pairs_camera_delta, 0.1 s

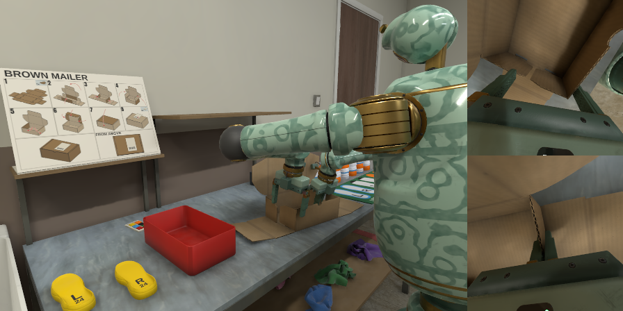R 345 202 1126, -14 89 42, 84 -12 53, 2. L 191 178 958, -7 96 29, 68 26 -69, 110. Base. Camera 422, -2 -99 -17

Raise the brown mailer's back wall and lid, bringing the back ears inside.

R: position x=+0 y=+10 z=-1 rotation rx=-1.0 ry=-0.6 rz=-1.8 grip=-2 | L: position x=+0 y=+6 z=+1 rotation rx=-0.7 ry=+0.1 rz=-0.4 grip=-1 | base forward=+0 left=+0 turn_left=+0.0
